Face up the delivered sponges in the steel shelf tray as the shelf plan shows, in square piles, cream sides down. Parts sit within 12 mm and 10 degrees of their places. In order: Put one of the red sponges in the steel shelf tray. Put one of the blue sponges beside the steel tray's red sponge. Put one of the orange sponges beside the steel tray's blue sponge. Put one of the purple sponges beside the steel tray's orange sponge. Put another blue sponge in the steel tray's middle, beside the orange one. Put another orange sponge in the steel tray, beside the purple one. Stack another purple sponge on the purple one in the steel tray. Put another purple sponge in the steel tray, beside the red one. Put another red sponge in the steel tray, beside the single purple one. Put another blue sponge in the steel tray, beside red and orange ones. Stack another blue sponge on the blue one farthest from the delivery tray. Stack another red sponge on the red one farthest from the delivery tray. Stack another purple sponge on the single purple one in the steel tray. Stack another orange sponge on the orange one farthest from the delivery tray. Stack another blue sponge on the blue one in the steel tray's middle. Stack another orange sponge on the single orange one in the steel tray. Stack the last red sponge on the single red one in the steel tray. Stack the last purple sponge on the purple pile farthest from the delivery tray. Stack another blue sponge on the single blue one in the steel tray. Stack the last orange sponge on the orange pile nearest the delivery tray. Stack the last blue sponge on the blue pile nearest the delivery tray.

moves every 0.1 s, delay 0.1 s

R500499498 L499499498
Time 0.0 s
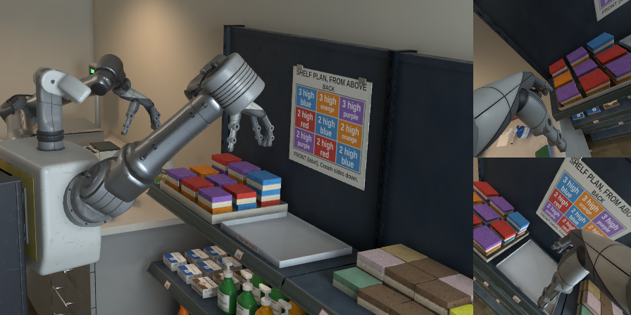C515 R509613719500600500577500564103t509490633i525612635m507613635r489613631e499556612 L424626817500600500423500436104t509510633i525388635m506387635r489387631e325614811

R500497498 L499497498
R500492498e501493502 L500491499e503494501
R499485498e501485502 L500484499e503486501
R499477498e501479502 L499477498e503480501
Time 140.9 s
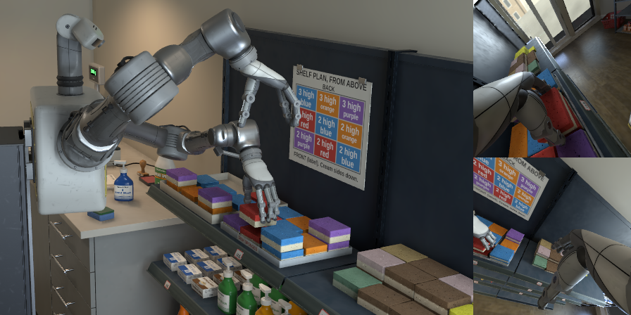C515 R519581644500600500595500530103t509490633i525612635m507613635r489613631e458550556 L517662720500600500452500588093t510503634i525393636m506394635r489392632e451634807

L499499500t499499500
Lt499499500
L499500501t499499500r500499500
L498503502500499499500
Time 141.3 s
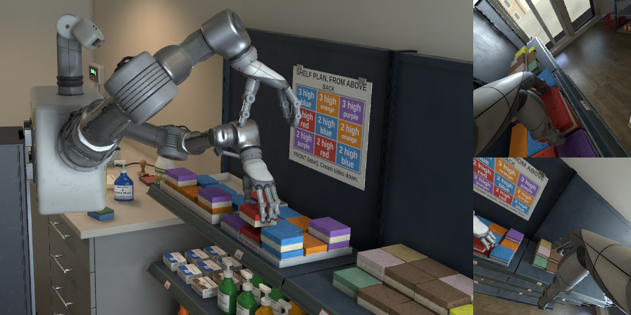C515 R519581644500600500595500530103t509490633i525612635m507613635r489613631e458550556 L517662720500600500452500588093t510502633i525393636m506394635r489391632e451634807

L498508503500498498500
L498514502
L499515501
L499511501t500499500
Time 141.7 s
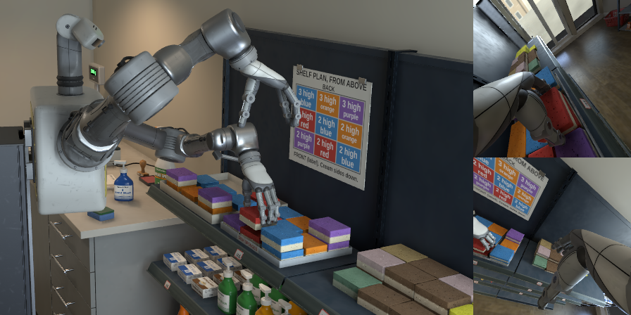C515 R519581644500600500595500530103t509490633i525612635m507613635r489613631e458550556 L517666721502600500450501587093t510502633i525393636m506394635r488390632e450637807

L499504501t500501500i500499500m500499500
Lr500499500
L498500501t500502500i500498500m500498500r500498500
Lt500502500m500498500r500498500
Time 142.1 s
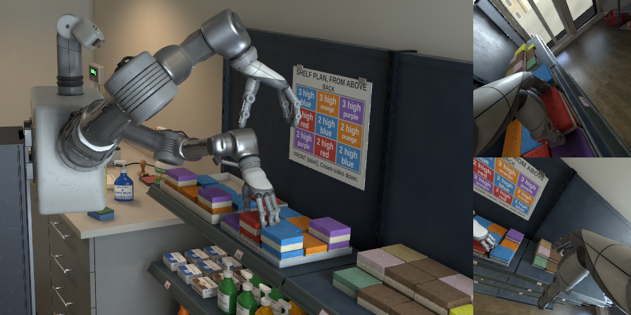C515 R519581644500600500595500530103t509490633i525612635m507613635r489613631e458550556 L518669721502600500450501587095t510503633i525391635m506394635r488390632e449638807

L497497502497500499500t499505500i500495499m500495500r500495498
L497493503492501496500t499508499i500491497m500492499r500491496
L497491503488501494500i499493496m500494499r500493497
L497491503487501493500i499498498r500497499
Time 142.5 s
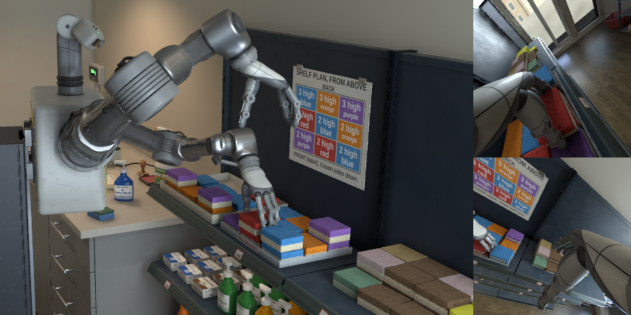C515 R519581644500600500595500530103t509490633i525612635m507613635r489613631e458550556 L517668721504600495451506587104t509509633i525386634m507388635r488385630e446640808

L499492500490501495500i500501500r500501500
L502496495i500502501r500502501
L504499491498500499500i500502502r500503501
L504500491t500499500
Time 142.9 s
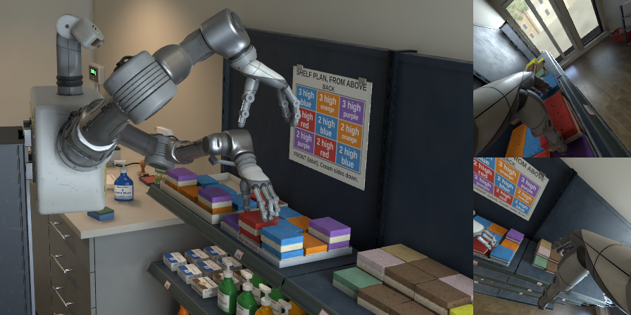C515 R518581645500600500595500530103t509490633i525612635m507613635r489613631e458550556 L518665720510598482453521586104t508513632i525384633m507385634r488382629e442643810

L503499493500500500500r500502501
L501498496
L499494499
L497489502
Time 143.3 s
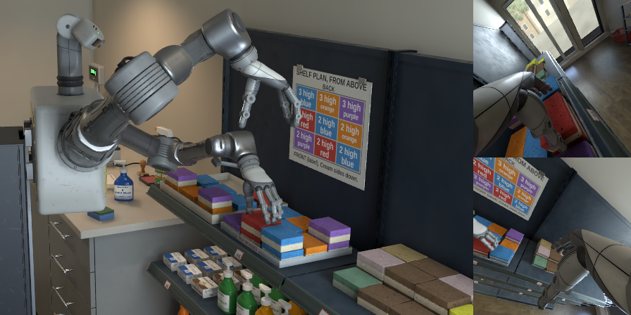C515 R519581644500600500595500530103t509490633i525612635m507613635r489613631e458550556 L520665717510598482453521586104t509512632i525385634m507385634r489385630e444644808

L494486508
L488489518501500501500
L482492529503500501500
L477495538503500502500
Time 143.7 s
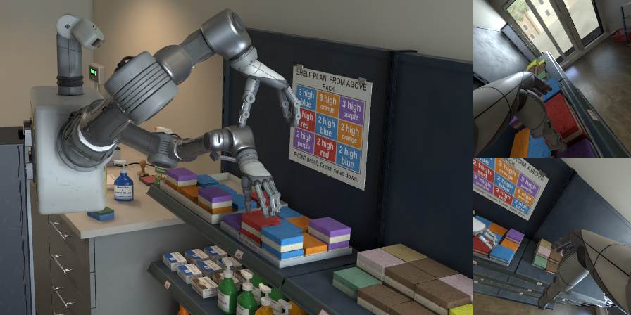C515 R519581644500600500595500530103t509490633i525612635m507613635r489613631e458550556 L518661719510598482453521586104t509512632i525385634m507385634r489385630e443641811

L473497543504500502500
L472498545504500503500
L472499546504500503500
L473498546504500503500
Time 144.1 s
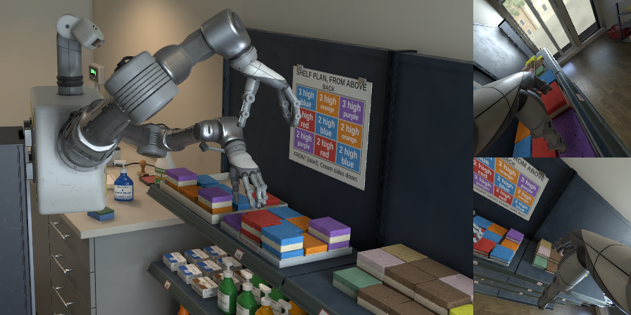C515 R519581645500600500595500530103t509490633i525612635m507613635r489613631e458550556 L508659737508599487452515586104t509512632i525385634m507385634r488385630e431636823

L473498545504500503500
L472498545505500503500
L472499545505500503500
L473498544504500503500
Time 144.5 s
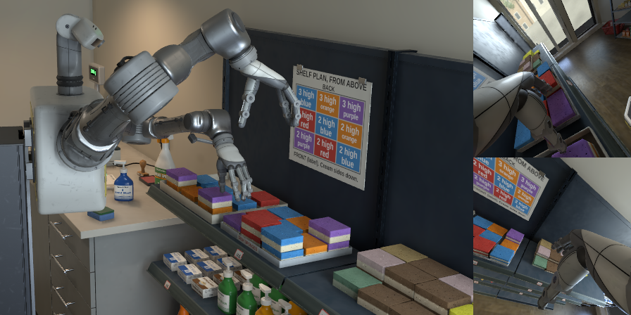C515 R519581645500600500595500530103t509490633i525612635m507613635r489613631e458550556 L497659756505600493451509587104t509512632i525385634m507385634r488385630e416628833

L475498541504500503500
L479499536503500503500
L484499527503500502500
L489500517502500502500
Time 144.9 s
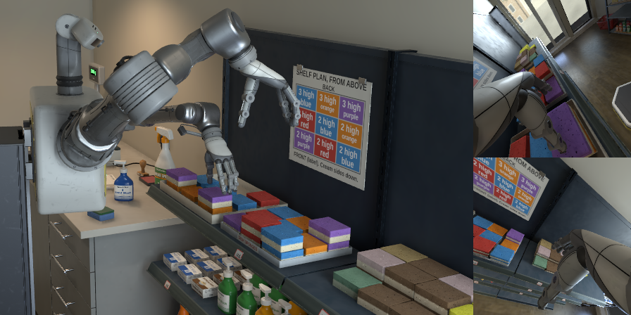C515 R518581645500600500595500530103t509490633i525612635m507613635r489613631e458550556 L488658773502600498451503587104t509512632i525385634m507385634r488385630e401619839

L493500509
hold
hold
hold
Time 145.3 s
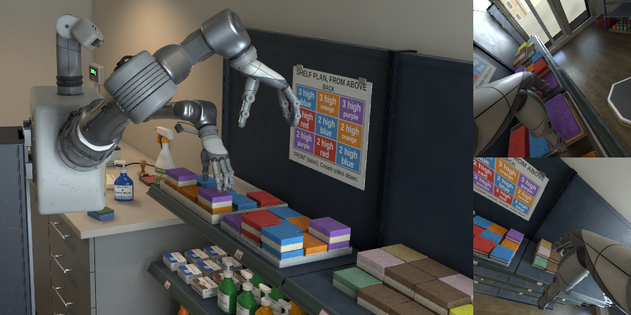C515 R519581645500600500595500530103t509490633i525612635m507613635r489613631e458550556 L485659778500600500451500587104t509512632i525385634m507385634r488385630e397616841

L499508500500501500500
L499517501t500499501i500503501m500501501r500501501
L499522500t500498500m500501500r500502501
L499520500t500494502i500505502m500502501r500507501
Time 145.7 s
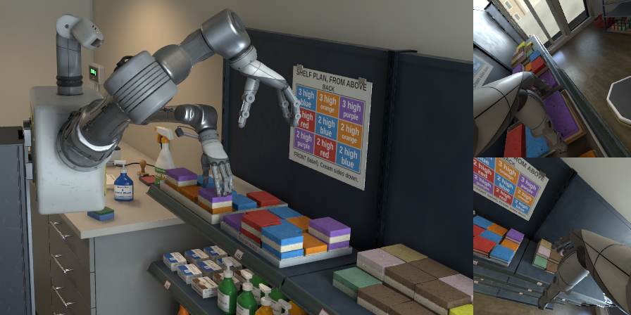C515 R519581645500600500595500530103t509490633i525612635m507613635r489613631e458550556 L485662778500600500452500588104t509512632i525386634m507385634r488385630e397618840

L498514500t500497501i500503501m500503501r500503500
L498508500m500504501r500504500
Lt500499500i500501500m500505500r500502500
L499503500t500496501m500500499r500503500
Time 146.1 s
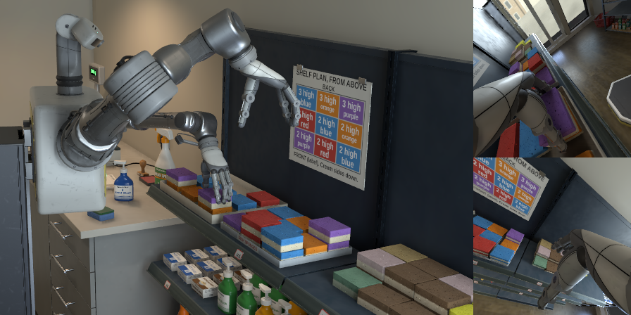C515 R518581645500600500595500530103t509490633i525612635m507613635r489613631e458550556 L485668778500600500452500588104t509511633i525388635m506389636r489390631e396621839

Lt500491502i500503501m500499500
L499501500t500490503m500499501
L499494500t500491503
L499486498t500494502m500501500r500503501
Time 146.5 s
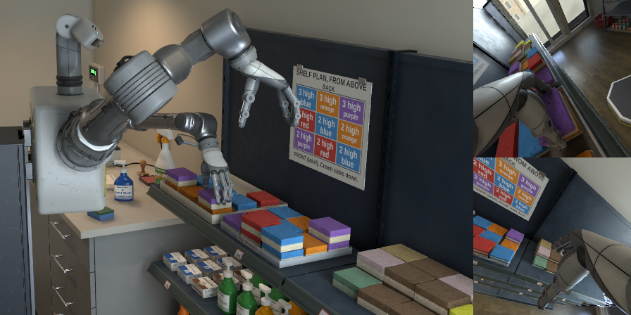C515 R519581645500600500595500530103t509490633i525612635m507613635r489613631e458550556 L485669778500600499452501588103t509509633i525389635m506389636r489392631e396621839

L502475493t499495501i500503501
L507471485t499495501
L515479472t499494501i500504501m500501500r500502500
L523491460t499494501i500504501m500502500r500501500
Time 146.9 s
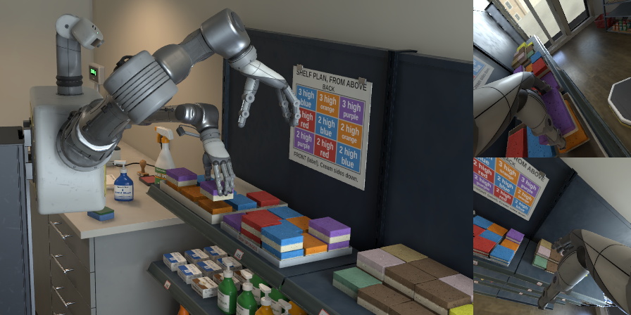C515 R518581645500600500595500530103t509490633i525612635m507613635r489613631e458550556 L486661776500600500452500588101t509507634i525390636m506390635r489393632e400618840

L527501452t499494501i500504501
L528505451t499495501i500504501m500502500r500502500
L524507455t499495501
L520506462t499495501
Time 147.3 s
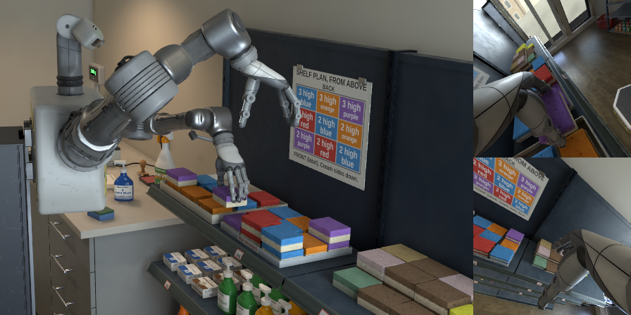C515 R519581645500600500595500530103t509490633i525612635m507613635r489613631e458550557 L498660755499600500452500588097t509505634i525392636m506392635r489393631e419625833

L513504474t498495501m500501500r500503500
L507502484t498495501
L502501493t498496500
Lt498495500r500503501
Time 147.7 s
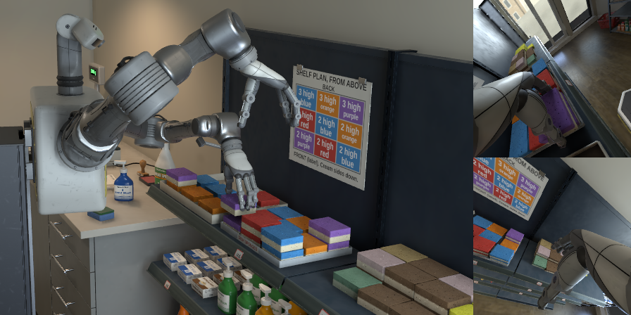C515 R519581644500600500595500530103t509490633i525612635m507613635r489613631e458550556 L503662745500600500452500588096t509505635i525392636m506393635r489395631e430630826

Lt498496500
Lt498496500i500503500m500501500
Lt498496500i500503500
Lt497495500
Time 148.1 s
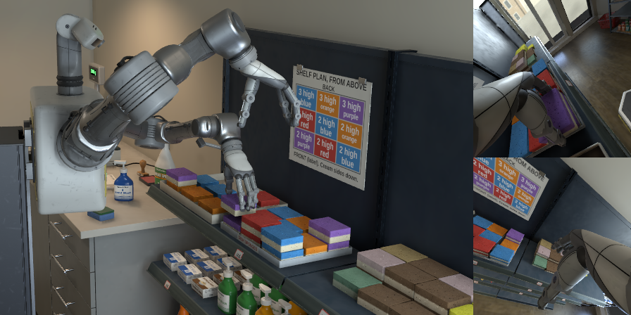C515 R519581645500600500595500530103t509490633i525612635m507613635r489613631e458550556 L503662745500600500452500588093t510504634i525394636m506394635r489396632e430631826

L499499501t497496500m500501500r501500500
Lt497497500
Lt498499500i500500499r500499500
Lt498499500
Lt498499500
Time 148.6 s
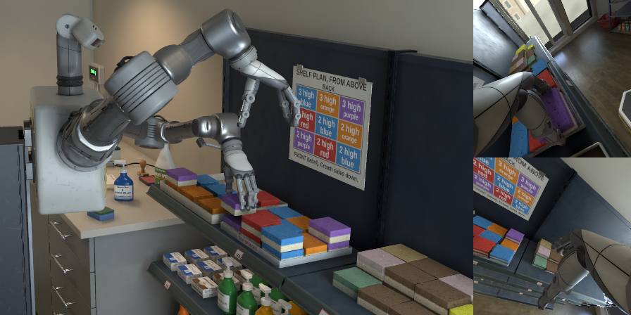C515 R519581644500600500595500530103t509490633i525612635m507613635r489613631e458550556 L504662745500600500452500588091t510502634i525395636m506395635r489395632e430631826

Lt499499500i500501500r500499500
L499501501
L499503502500499499500
L499507502r500499500
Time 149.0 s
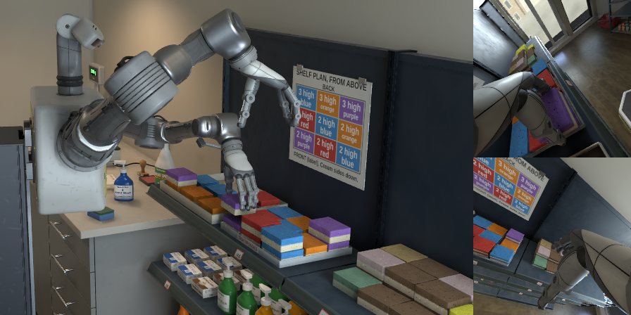C515 R519581644500600500595500530103t509490633i525612635m507613635r489613631e458550556 L504662745500600500452500588092t510503634i525395635m506395635r489394632e430631826

L499513501
L499514500i500500501
L499510500t500499500i500499500r500501500
L499504500t500501500m500499500r500499500
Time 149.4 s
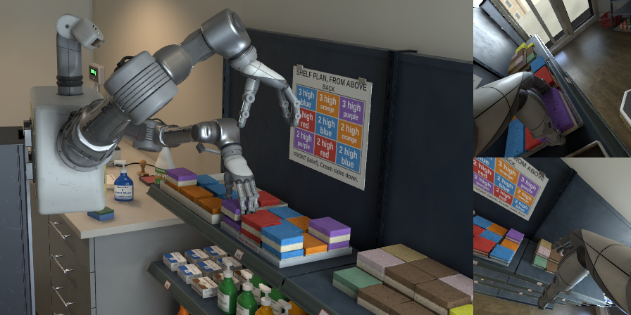C515 R519581644500600500595500530103t509490633i525612635m507613635r489613631e458550556 L504667746501600500451501587092t510503634i525395635m506395635r489393632e428633825

L498502500
Lt500502500i500499500m500498500r500498500
L498500501t500502500i500498500m500498500
L498497502497500498500t499505500i500494500m500495500r500495500
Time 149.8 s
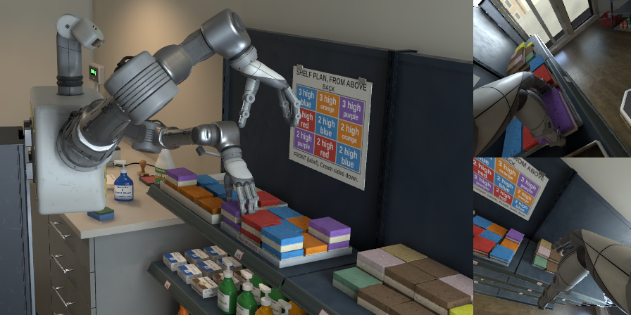C515 R519581644500600500595500530103t509490633i525612635m507613635r489613631e458550556 L504668746501600500451501587095t510504634i525394635m506393635r489392632e428634825

L497494503492500496500t499507498i500491498m500493499r500492498
L496492503489500494500i500494498m500494499r500494498
L497491503488500493500i500498499
L499493499490501494500
